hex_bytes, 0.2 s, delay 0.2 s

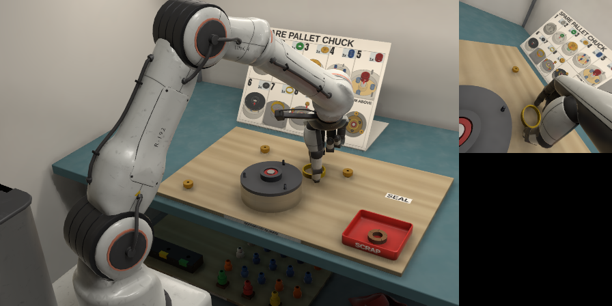R 176 743 1242, 0 100 0, 5 0 100, 40, tips 21 24 177, 21 110 178, 9 62 106, -14 57 94, -31 56 85. Base. Camera 776, -3 49 87, 100 6 0

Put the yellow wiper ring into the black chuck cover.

800800800800800800DD07FF8178037FD7EB7FB8078077D68018007DF8018077E3800800800
